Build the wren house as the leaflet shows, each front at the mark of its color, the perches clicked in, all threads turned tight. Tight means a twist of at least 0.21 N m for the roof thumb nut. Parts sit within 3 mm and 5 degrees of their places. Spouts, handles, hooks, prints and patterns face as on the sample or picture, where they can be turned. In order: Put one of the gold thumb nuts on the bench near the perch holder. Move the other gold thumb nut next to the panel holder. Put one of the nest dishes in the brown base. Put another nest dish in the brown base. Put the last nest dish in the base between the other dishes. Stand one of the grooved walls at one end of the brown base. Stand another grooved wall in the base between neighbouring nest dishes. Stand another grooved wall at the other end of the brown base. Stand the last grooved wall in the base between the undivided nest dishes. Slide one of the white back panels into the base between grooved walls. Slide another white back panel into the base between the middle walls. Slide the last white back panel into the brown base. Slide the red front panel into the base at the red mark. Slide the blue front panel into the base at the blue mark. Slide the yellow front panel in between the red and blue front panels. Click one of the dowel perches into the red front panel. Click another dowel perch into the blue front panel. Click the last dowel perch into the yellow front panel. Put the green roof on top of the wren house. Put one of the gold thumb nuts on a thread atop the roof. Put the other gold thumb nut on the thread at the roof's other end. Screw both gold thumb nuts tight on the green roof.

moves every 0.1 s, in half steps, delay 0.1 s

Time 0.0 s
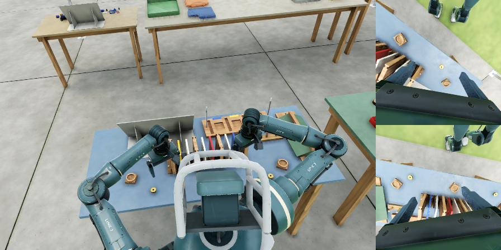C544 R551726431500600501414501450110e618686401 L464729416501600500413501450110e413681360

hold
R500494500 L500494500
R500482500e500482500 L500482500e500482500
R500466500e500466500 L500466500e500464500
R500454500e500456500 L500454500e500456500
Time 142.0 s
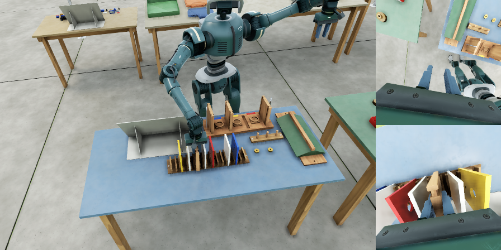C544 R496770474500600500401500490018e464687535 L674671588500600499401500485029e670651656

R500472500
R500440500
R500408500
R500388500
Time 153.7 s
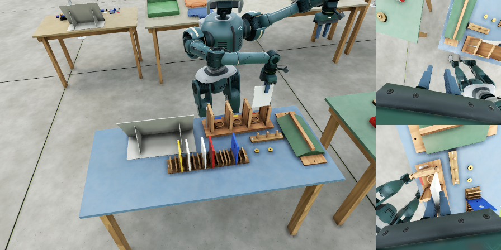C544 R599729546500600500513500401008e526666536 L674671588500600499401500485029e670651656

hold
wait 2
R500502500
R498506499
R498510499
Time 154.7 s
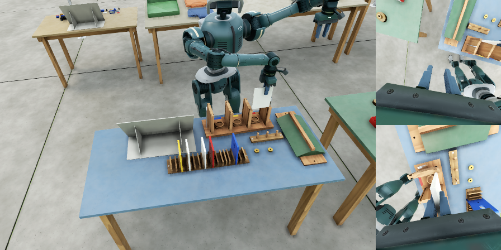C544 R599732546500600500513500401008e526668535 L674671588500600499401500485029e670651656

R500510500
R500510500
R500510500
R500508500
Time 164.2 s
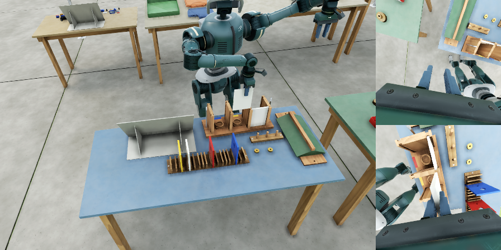C544 R570729542500600500513500401008e496664530 L674671588500600499401500485029e670651656

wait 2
R498502499
R498504499
R498506499
R498506499
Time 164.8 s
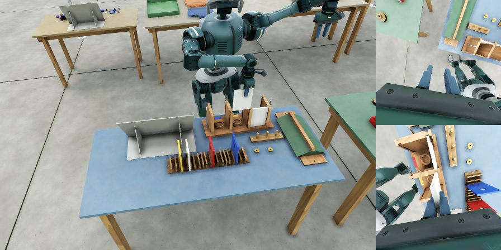C544 R569730542500600500513500401008e496664530 L674671588500600499401500485029e670651656

R498508499
R498508499
R500508500
R500510500
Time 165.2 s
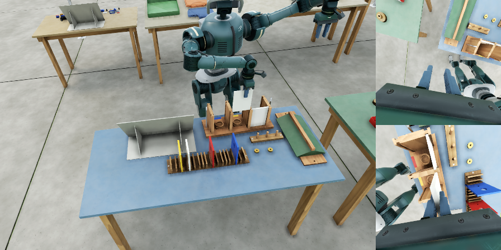C544 R569732541500600500513500401008e496665530 L674671588500600499401500485029e670651656

R500510500
R500510500
R500510500
R500510500
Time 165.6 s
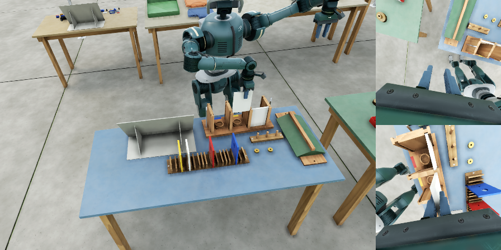C544 R569734541500600500513500401008e496666530 L674671588500600499401500485029e670651656

R500508500
hold
hold
hold
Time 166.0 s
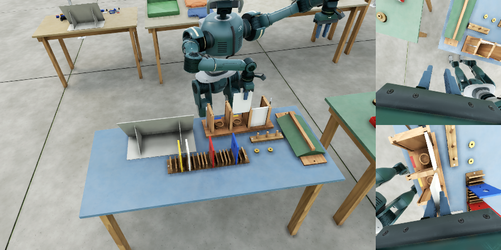C544 R569736541500600500513500401008e497667529 L674671588500600499401500485029e670651656

R500516500
R500536500
R500560500
R500574500
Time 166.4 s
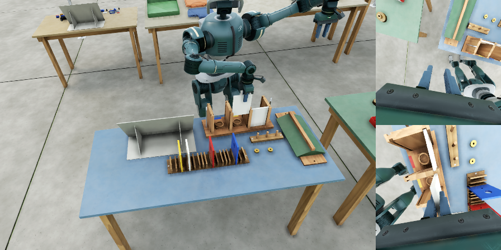C544 R569743541500600500513500401008e498671529 L674671588500600499401500485029e670651656

R500584500
R500582500e517538499
R500578500
R500568500
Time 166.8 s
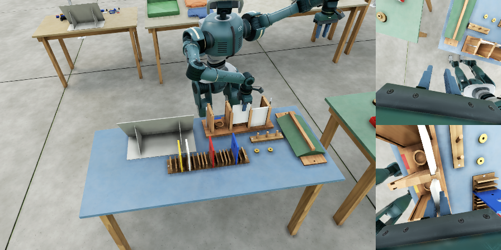C544 R569761541500600500513500401008e501680528 L674672588500600499401500485029e670651656

R500552500
R500530500
R500516500
R500506500
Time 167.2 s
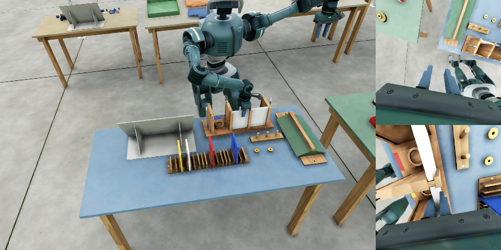C544 R569769541500600500513500401008e502685529 L674671588500600499401500485029e670651656

hold
hold
hold
R500500500
hold
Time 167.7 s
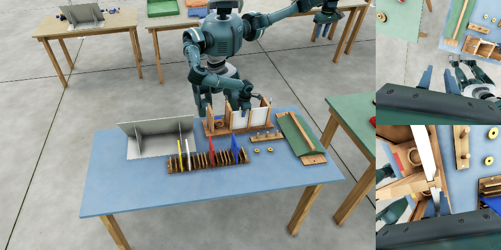C544 R569769541500600500513500401008e502685529 L674671588500600499401500485029e670651656

hold
hold
R500500500500500500514
hold
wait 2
